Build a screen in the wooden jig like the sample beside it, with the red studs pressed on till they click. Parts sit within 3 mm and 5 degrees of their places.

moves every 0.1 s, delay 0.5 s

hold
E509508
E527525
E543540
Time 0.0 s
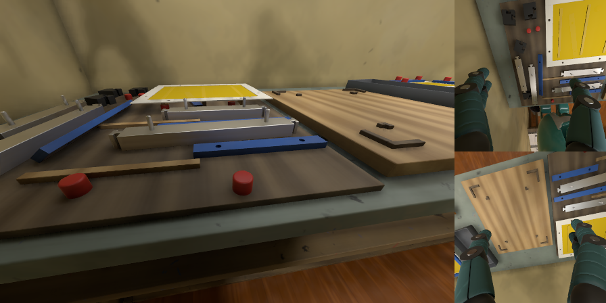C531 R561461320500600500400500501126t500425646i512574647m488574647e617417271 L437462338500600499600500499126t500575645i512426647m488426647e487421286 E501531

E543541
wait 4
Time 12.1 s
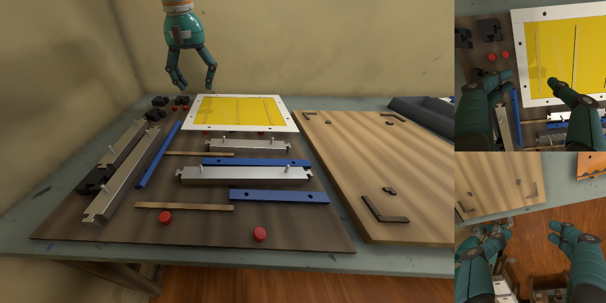C541 R623512261499600499598501481059t500461646i512538647m488538647e637438190 L483534358505599516598498483056t500537646i512465647m488465647e501464277 E512541

Le500526497
Le498524497
Le496524498
L501502500500500500500e495524499
Le493523499
L500500500e492523500
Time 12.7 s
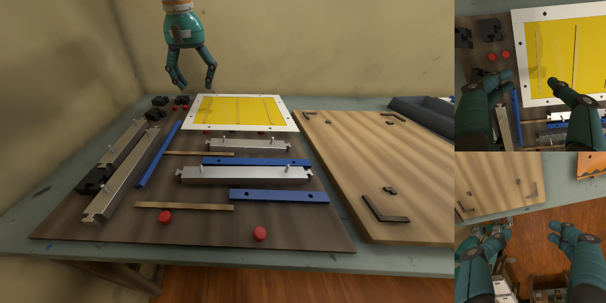C541 R623512261499600499598500481059t500461646i512538647m488538647e637438190 L483534358504599516599498483056t500537646i512465647m488465647e501468277 E512541

Le490522500
Le489522501
Le488520501
Le486521502
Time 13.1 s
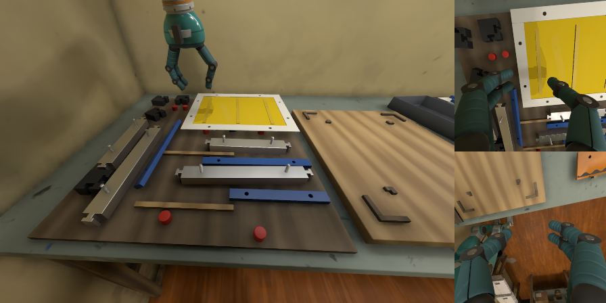C541 R623512261499600499598500481059t500461646i512538647m488538647e637438190 L483533358504599517599499483056t500537646i512465647m488465647e500479276 E512541

Le485519502
Le484518503
Le483517503
Le481517504
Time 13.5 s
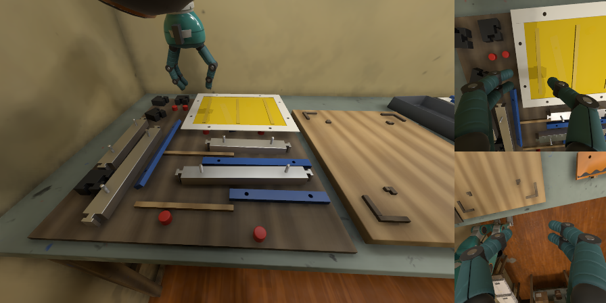C541 R623512261499600499598500481059t500461646i512538647m488538647e637438190 L483533358504598517599499483056t500537646i512465647m488465647e496488276 E512541

L499500500e480515504
Le480514504
Le479512505
L500501500e478511506
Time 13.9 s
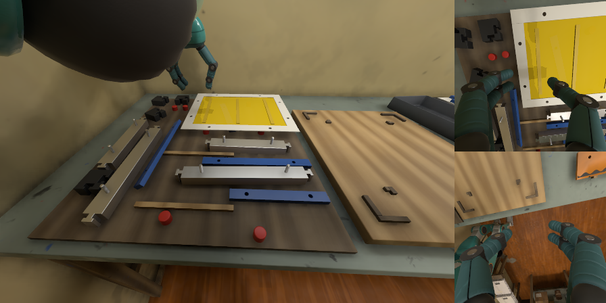C541 R623512261499600499598501481059t500461646i512538647m488538647e637438190 L483533358504598517599499483056t500537646i512465647m488465647e489496277 E512541

Le477509506
hold
Le492502502
hold
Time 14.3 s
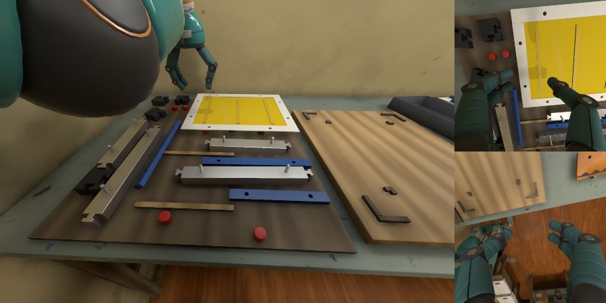C541 R623512261499600499598501481059t500461646i512538647m488538647e637438190 L483533358504598517599499483056t500537646i512465647m488465647e481503279 E512541

hold
hold
hold
L502497501
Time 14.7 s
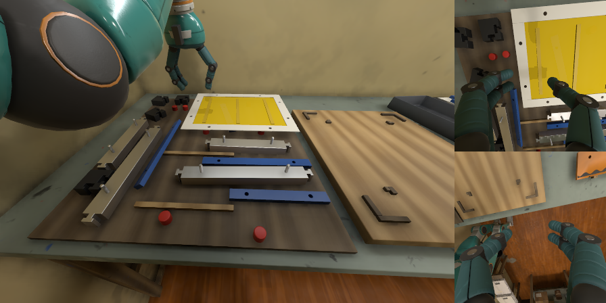C541 R623512261499600499598500481059t500461646i512538647m488538647e637438190 L483533358504598517599499483056t500537646i512465647m488465647e473507281 E512541

L505493503502501499500
L510487506504501499500e497497504
L514482508506502499500e494495506
L518477510507503498500e493493508
L523473510508504497500e493490509
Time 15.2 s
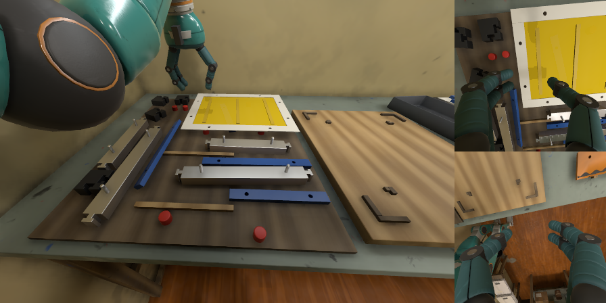C541 R623512261499600499598500481059t500461646i512538647m488538647e637438190 L483534358504598517599499483056t500537646i512465647m488465647e472507281 E512541

L527472508508504497500e492489510
L531470505508505496500e492487510
L532473501506506496500e490487511
L533475497505506497500e489485512
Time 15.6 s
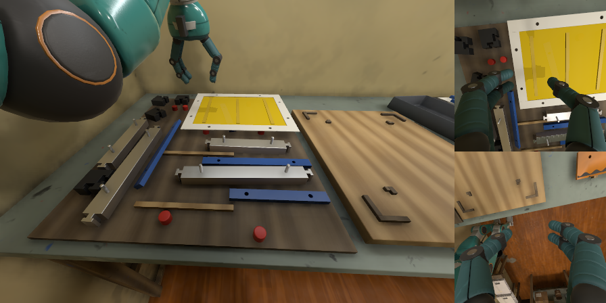C541 R623512261499600499598500481059t500461646i512538647m488538647e637438190 L487528361506597522598498481056t500537646i512465647m488465647e471505283 E512541

L533480493504506498500e488484511
L532485489502506498500e488483511
L528493485499506499500e487483511
L524501482496505500500e486483510
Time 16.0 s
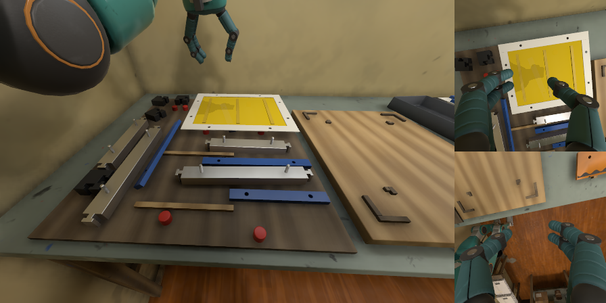C541 R623512261499600499598500481059t500461646i512538647m488538647e637438190 L498516364512594533597497475056t500537646i512465647m488465647e468501287 E512541

L518506480495503501500e485483509
L511512479493501502500e485483508
L504517479491499503500e485484508
L498520480490497503500e485484507
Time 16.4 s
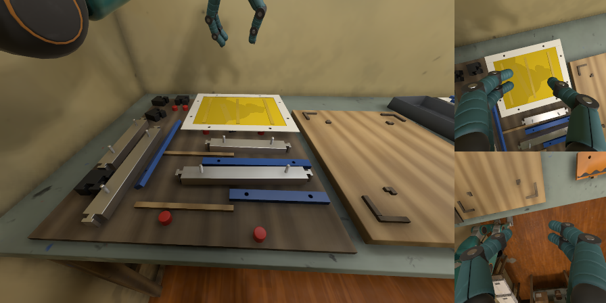C541 R623512261499600499598501481059t500461646i512538647m488538647e637438189 L513507362517591537594496466056t500537646i512464647m488464647e463494291 E512541

L493522481489496504500e486485506
L489521483489495504500e487485505
L486521484489494505500e488487504
L485518486490493505500e489488503
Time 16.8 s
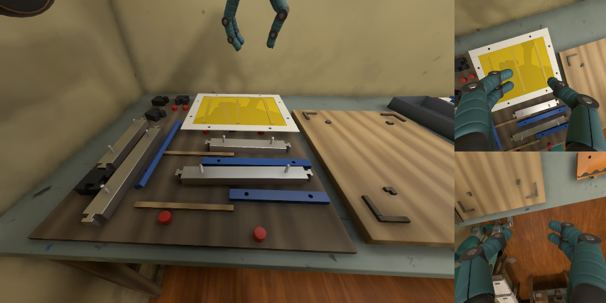C541 R623512261499600499598501481059t500461646i512538647m488538647e637438190 L521510353517594530592495462056t500537646i512464647m488464647e457486295 E512541

L485515489492493504500e490489502
L485513491493494504500e491491502
L488509492494495503500e494493501
L491508494496496502500e496497501
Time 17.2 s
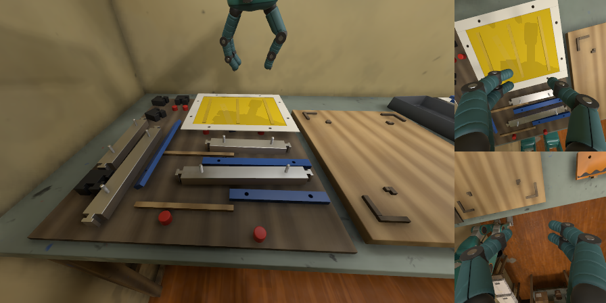C541 R623512261499600499598501481059t500461646i512538647m488538647e637438190 L519519345510598516595496468056t500537646i512464647m488464647e451480298 E512541

L495503497498497501500e498497500
L498502499e500499501
hold
hold
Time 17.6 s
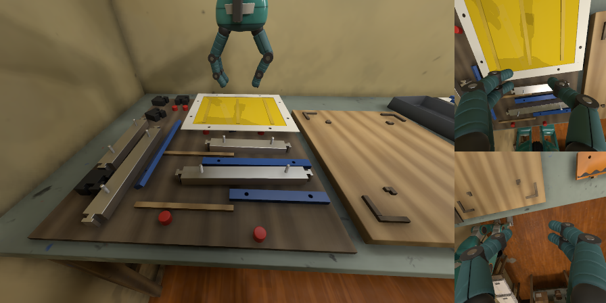C541 R623512261499600499598500481059t500461646i512538647m488538647e637438189 L512526339502600504598499478056t500537646i512464647m488464647e447475299 E512541

hold
hold
hold
B501499499
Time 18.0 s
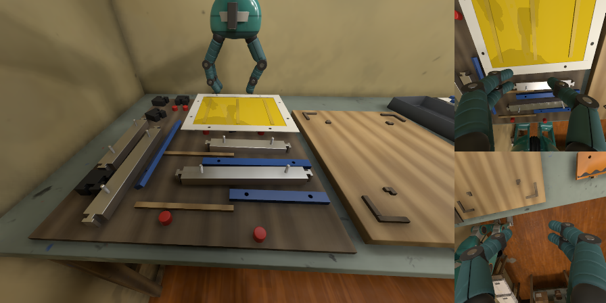C541 R623512261499600499598500481059t500461646i512538647m488538647e637438190 L509528337500600500598500483056t500537646i512464647m488464647e445474299 E512541

B504495495
B509490490
B514484484
R503502501500500500500 B519479479
R502501501 B523474474
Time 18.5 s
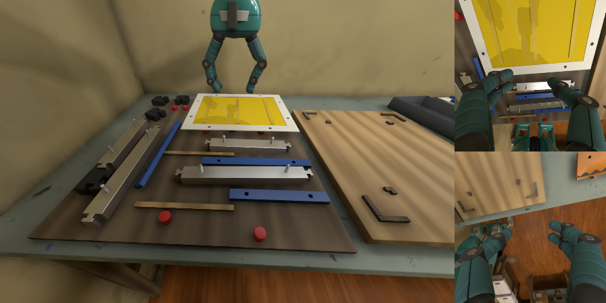C541 R623512261499600499598500481059t500461646i512538647m488538647e637438190 L509528337500600500598500483056t500537646i512464647m488464647e445474299 E512541

B527470470
B529467467
B531465465
B532463463
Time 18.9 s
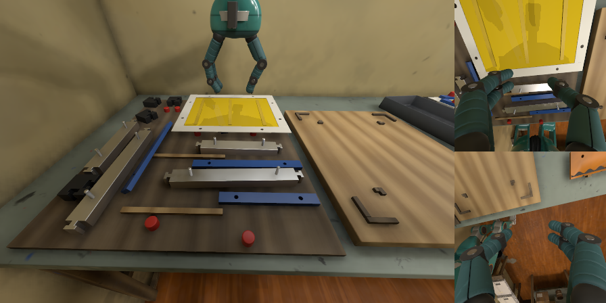C541 R623512261500600499598500481059t500461646i512538647m488538647e638438190 L509528337500600500598500482056t500537646i512464647m488464647e446474300 E512541

B533462462
B533462462
B532463463
B530466465
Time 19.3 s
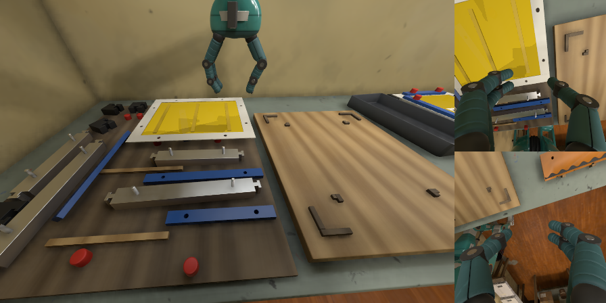C541 R623512261500600499598500481059t500461646i512538647m488538647e638438189 L509528337500600500598500482056t500537646i512464647m488464647e445474299 E512541

B527469468
B524472472
B521476476
B517481481
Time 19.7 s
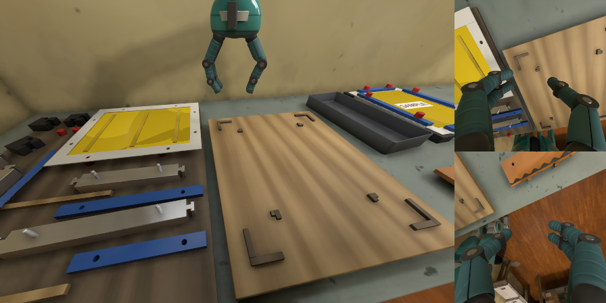C541 R623512261500600499598500481059t500461646i512538647m488538647e637438189 L509528337500600500598500482056t500537646i512464647m488464647e445474299 E512541

B512486486
B507492491
hold
hold
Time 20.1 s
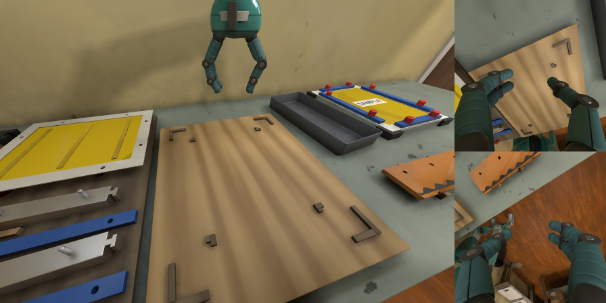C541 R623512261499600499598500481059t500461646i512538647m488538647e637438189 L509528337500600500598500483056t500537646i512464647m488464647e445474299 E512541

hold
hold
hold
hold
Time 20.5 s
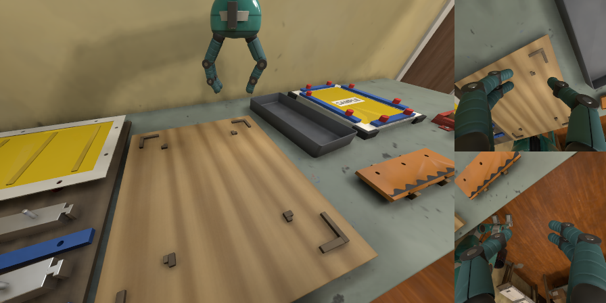C541 R623512261499600499598500481059t500461646i512538647m488538647e637438189 L509528337500600500598500483056t500537646i512464647m488464647e445474299 E512541

hold
L494500499500501500500
L487500498500502500500
L471500496500505500500
